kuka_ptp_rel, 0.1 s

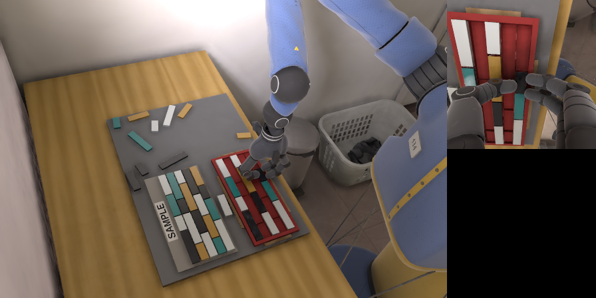R joints 118 32 -117 137 -66 8 -10, 514 -112 28, -1 0 -100, -93 -37 1, 14, tips 0 -20 159, 15 17 160, -15 17 160. Torso joints 595. Base. Camera 742 637 1033, -9 -64 -76, -100 3 9

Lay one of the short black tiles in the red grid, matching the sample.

GRIP(0.0)
